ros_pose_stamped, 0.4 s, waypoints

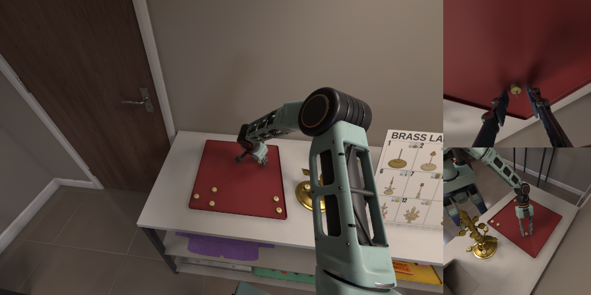R 644 228 36, 47 -17 -87, 34 94 0, 39. Camera -4 166 728, 66 27 -70, 38 -93 0
pose: {position: {x: 0.6438, y: 0.2276, z: 0.0357}, orientation: {x: 0.168, y: 0.951, z: -0.046, w: 0.254}}
gripper: {position: 0.0394}

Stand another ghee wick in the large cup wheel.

pose: {position: {x: 0.6442, y: 0.2272, z: 0.0362}, orientation: {x: 0.168, y: 0.951, z: -0.046, w: 0.254}}
gripper: {position: 0.0204}
